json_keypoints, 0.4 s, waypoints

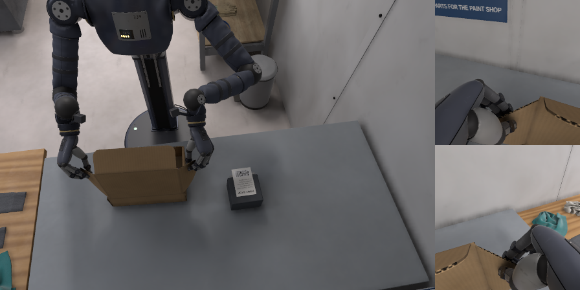R 625 -162 237, 41 46 -79, 78 -63 4, 0, tips 15 39 123, 20 51 125, 5 52 125, -12 53 121, -27 49 109. L 624 179 238, 42 -45 -79, -77 -64 -4, 0, tips 16 -41 123, 21 -53 124, 4 -54 125, -12 -54 121, -28 -51 109. Base. Camera 1089 205 1196, -49 7 -87, 9 100 3
{"right": {"points": [576.4, -217.0, 332.1, 617.4, -156.0, 236.7, 633.0, -168.6, 237.5], "thumb": [15.1, 39.1, 123.2], "index": [20.2, 50.7, 125.4], "middle": [5.4, 51.6, 124.8], "ring": [-12.2, 52.5, 121.2], "little": [-27.2, 49.0, 109.3]}, "left": {"points": [573.4, 232.3, 332.6, 616.0, 172.2, 237.3, 631.3, 185.0, 238.2], "thumb": [15.5, -41.2, 123.4], "index": [21.2, -52.9, 124.5], "middle": [4.4, -53.6, 124.9], "ring": [-11.8, -54.1, 120.9], "little": [-27.5, -51.3, 109.4]}, "base": [0.0, 0.0, 0.000]}

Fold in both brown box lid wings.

{"right": {"points": [572.2, -210.1, 330.9, 615.3, -150.2, 235.8, 630.5, -163.3, 236.5], "thumb": [19.2, 67.9, 108.6], "index": [19.1, 31.1, 115.7], "middle": [5.1, 41.9, 119.9], "ring": [-11.8, 49.7, 120.0], "little": [-27.2, 48.9, 109.3]}, "left": {"points": [570.0, 225.2, 332.2, 614.1, 165.6, 237.3, 629.1, 178.8, 238.1], "thumb": [18.5, -69.5, 109.6], "index": [19.7, -37.3, 117.1], "middle": [4.9, -44.6, 120.3], "ring": [-11.3, -49.5, 119.1], "little": [-27.3, -51.9, 109.4]}}
